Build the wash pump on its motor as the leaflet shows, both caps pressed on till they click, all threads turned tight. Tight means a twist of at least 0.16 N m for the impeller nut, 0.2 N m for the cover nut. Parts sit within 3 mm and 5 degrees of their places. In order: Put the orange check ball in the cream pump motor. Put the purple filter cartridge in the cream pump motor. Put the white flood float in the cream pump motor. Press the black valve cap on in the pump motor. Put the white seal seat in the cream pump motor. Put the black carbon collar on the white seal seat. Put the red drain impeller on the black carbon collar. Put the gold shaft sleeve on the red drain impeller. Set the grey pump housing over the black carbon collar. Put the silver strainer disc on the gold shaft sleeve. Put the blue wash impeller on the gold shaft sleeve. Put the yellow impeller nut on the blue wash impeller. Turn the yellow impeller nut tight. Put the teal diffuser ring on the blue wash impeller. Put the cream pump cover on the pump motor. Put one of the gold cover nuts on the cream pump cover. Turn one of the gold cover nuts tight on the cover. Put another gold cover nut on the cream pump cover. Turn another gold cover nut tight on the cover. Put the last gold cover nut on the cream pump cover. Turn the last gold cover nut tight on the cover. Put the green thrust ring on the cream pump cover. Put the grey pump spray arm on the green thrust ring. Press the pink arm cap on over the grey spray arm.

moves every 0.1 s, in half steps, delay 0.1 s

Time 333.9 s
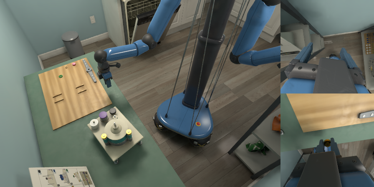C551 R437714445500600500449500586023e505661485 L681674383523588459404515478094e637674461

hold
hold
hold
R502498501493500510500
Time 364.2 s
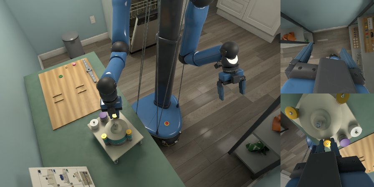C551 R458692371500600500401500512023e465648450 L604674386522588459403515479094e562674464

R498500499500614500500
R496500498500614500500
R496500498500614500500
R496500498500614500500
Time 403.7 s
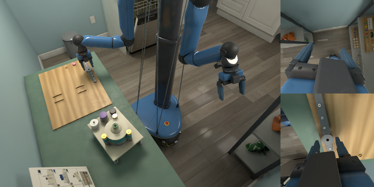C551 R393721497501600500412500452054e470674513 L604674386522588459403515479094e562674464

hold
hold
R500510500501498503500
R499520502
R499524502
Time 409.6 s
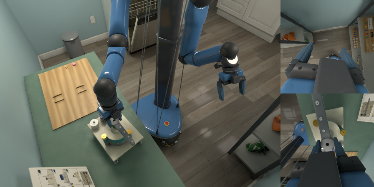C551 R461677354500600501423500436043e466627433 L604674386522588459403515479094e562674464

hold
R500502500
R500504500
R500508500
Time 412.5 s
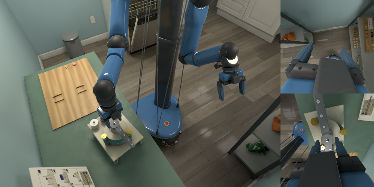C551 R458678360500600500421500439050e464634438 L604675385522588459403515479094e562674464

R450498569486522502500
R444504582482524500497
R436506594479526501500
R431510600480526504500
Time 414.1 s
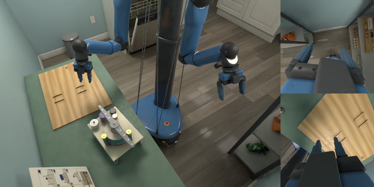C551 R404696443490599489401491512044e459673502 L604674386522588459403515479094e562674464

R434534604508534493500
R435534606508532493497
R435534606509532491500
R436534605507532490500
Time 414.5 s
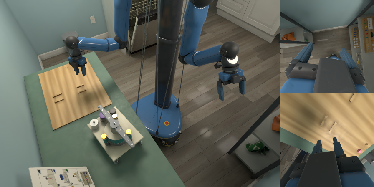C551 R390703466495600496407496535040e457673506 L604674386522588459403515479094e562674464

R436534605506532492500
R434532604504530495500
R434532604503528499500
R435532602502526501497
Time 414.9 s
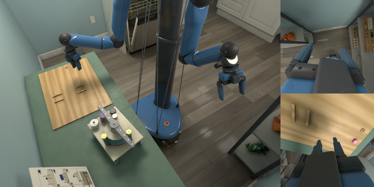C551 R374712491500600499418501558040e450671508 L604674386522588459403515479094e562674464

R437532598502524501500
R441528589501518503500
R452522575501514503500
R466520555502510501500
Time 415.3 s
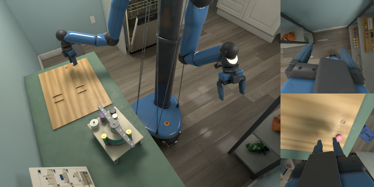C551 R363717509500600499427501568037e441669512 L604674386522588459403515479094e562674464

R478518534502506501500
R490514517
R497506505
hold
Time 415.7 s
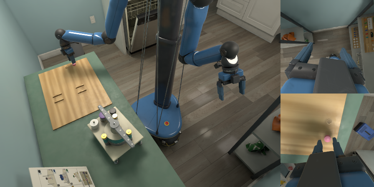C551 R359721515500600500430500571037e439668514 L604674386522588459403515479094e562674464

hold
hold
hold
R502510501500502500500
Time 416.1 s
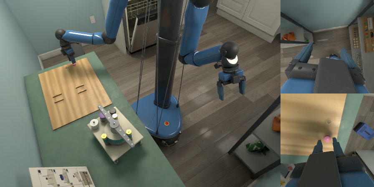C551 R359721515500600500430500571037e439668514 L604674386522588459403515479094e562674464

R504522502
R504526502
R500526500
R500522500
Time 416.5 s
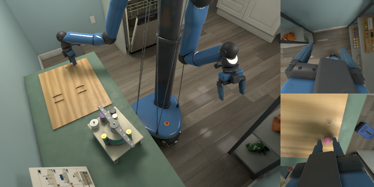C551 R359726515500600500430500572037e439669514 L604674386522588459403515479094e561674464

R500518500
R500510500
hold
hold
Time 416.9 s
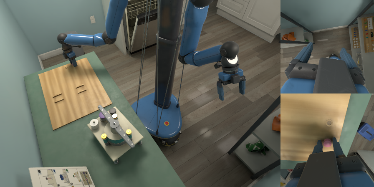C551 R359729515500600500430500572037e439669514 L604674386522588459403515479094e562674464

R500500500500500500478
hold
hold
hold
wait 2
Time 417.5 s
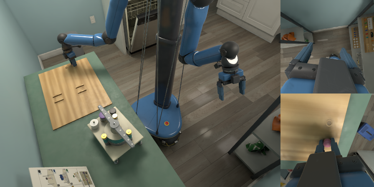C551 R359729515500600500430500572025e439669514 L604674386522588459403515479094e562674464

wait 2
R505484494
R512472484
R524470463
R537472440
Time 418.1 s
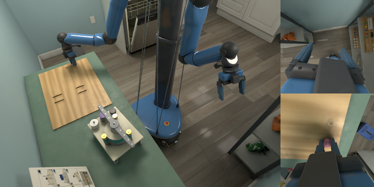C551 R362724511500600500430500572025e442670512 L604674386523588459403515479094e561674464

R551468420
R560464409498502499500
R563462403
R563462402
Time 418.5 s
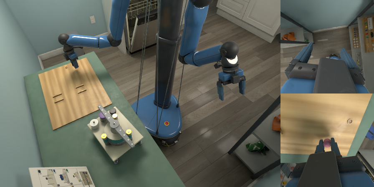C551 R372717494499600500431499572025e451672509 L604674386523588459403515479094e561674464

R563464402499502497500
R562464401498502499500
R560462400496502503500
R561462398495502506500
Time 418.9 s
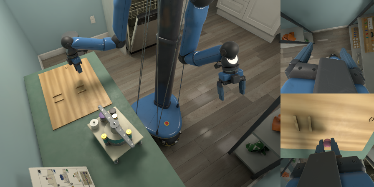C551 R386709472499600500432499573025e456673506 L604674386523588459403515479094e561674464

R561462398489502508500
R561462398488502507500
R561462398488500507500
R562460396487500505500
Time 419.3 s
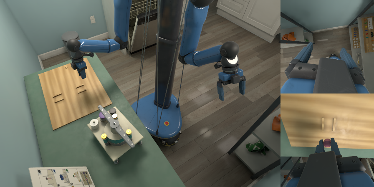C551 R401700447491599493433499574025e459673503 L604674386523588459403515479094e561674464

R562460396486502502500
R560462395486502502500
R562462396487500500500
R562460396487500499500
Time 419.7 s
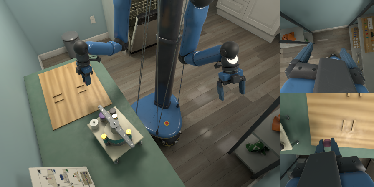C551 R413692427489598484433504574025e459671494 L604674386523588459403515479094e561674464

R562460396490502498500
R563460397491500496500
R563462397492500494500
R563466397
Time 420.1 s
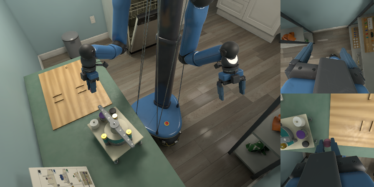C551 R427684405491597478434511574025e458667480 L604674386523588459403515479094e561674464

R565470398501500494500
R567474399506500492500
R567480399513502491500
R566486401517502492500
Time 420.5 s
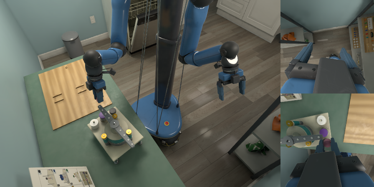C551 R442678383495598481435511575025e460656460 L604674386523588459403515479094e561674464

R561490407520500494500
R554492417520500494500
R548492430515502496500
R542492438509502500500
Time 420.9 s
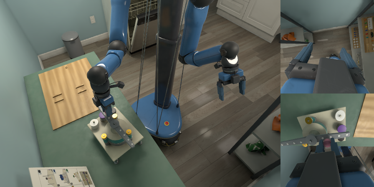C551 R455676363500600497436502577025e463637440 L604675385523588459403515479094e561674464

R528498454504500500500
R518504471
R507506485
hold
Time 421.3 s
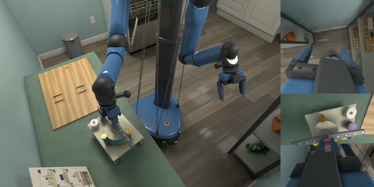C551 R461676355500600500436499577025e466627434 L604675386522588459403515479094e562674464

hold
hold
hold
hold
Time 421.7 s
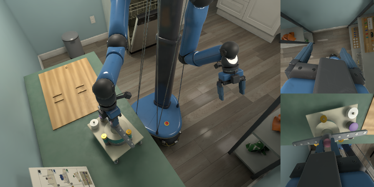C551 R461677354500600500436500577025e465627434 L604674386522588459403515479094e561674464

hold
R500502500
R499504502
R501508503
R501510503
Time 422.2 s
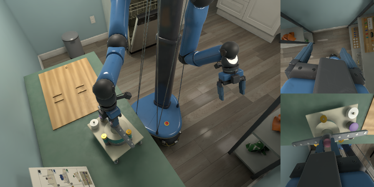C551 R461678355500600500436500577025e465628434 L604674386522588459403515479094e562674464

R502510501
R500510500
R500510500
R500510500
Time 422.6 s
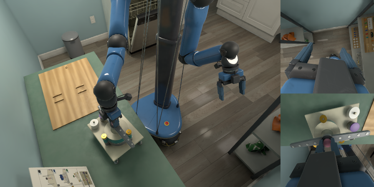C551 R461680355500600500436500577025e466628434 L604674386522588459403515479094e562674464

R500510500
R499512502
R499516502
hold
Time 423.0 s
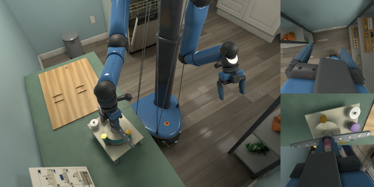C551 R461680354500600499436500577025e466628434 L604674386522588459403515479094e561674464

hold
R497510501
R497504501
R497500501
R497498501
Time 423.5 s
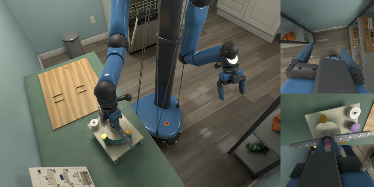C551 R461680354500600500436500577025e466628434 L604675386522588459403515479094e562674464

R497496501
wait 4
R497496501500500500510
R497496501500500500507
hold
hold
hold
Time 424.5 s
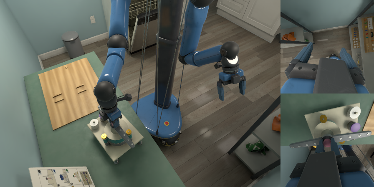C551 R461680354500600500436500577033e465628434 L604674385522588459403515479094e561674464

hold
hold
hold
R501484498493500501500
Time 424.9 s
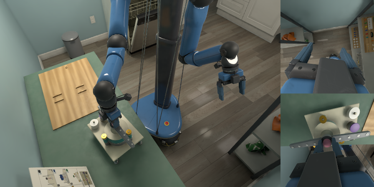C551 R461680355500600500436500577032e465628434 L604674386522588459403515479094e561674464

R501468498487500500500
R501460503487500500500
R499458511487500500506
R502468529484500501500
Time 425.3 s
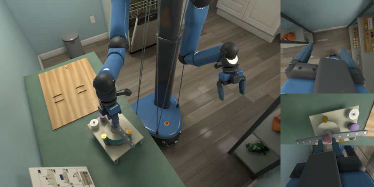C551 R461671356499599488436509577032e466635438 L604674386522588459403515479094e562674464

R503482550482500500514
R505490571481500502500
R504492586479500501507
R505494593478500501500
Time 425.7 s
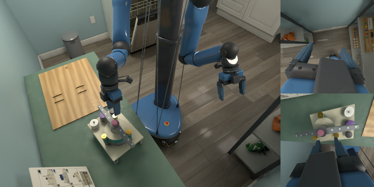C551 R462668369498597474436519575053e467652454 L604675385522588459403515479094e562674464

R505494593479500501505
R504496581484500501500
R505496566487500500500
R503498546491500500500
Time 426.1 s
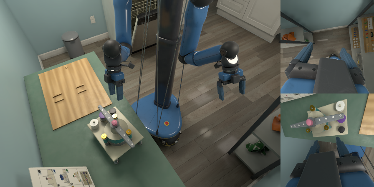C551 R463667387498592460436529571058e468664472 L604674386522588459403515479094e562674464

R502500529496500500500
R501500516
R502500505500500500503
hold
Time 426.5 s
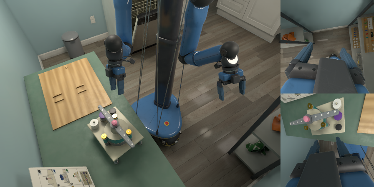C551 R463667391497591458436531570058e468666476 L604674386522588459403515479094e562674464

R500500500
hold
hold
hold
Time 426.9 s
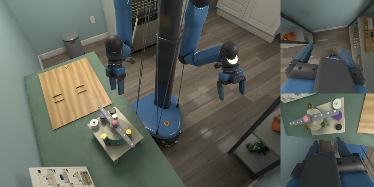C551 R463667391497591458436530570061e468666476 L604674386522588459403515479094e562674464

hold
hold
hold
hold
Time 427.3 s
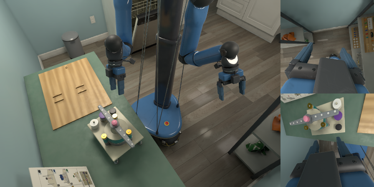C551 R463667391497591458436530570061e468666476 L604674386522588459403515479094e561674464

hold
hold
hold
hold
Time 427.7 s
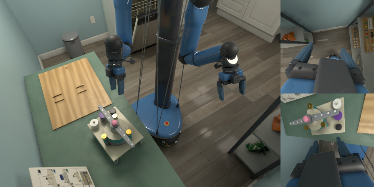C551 R463667391497591458436530570061e468666476 L604674386522588459403515479094e561674464

done
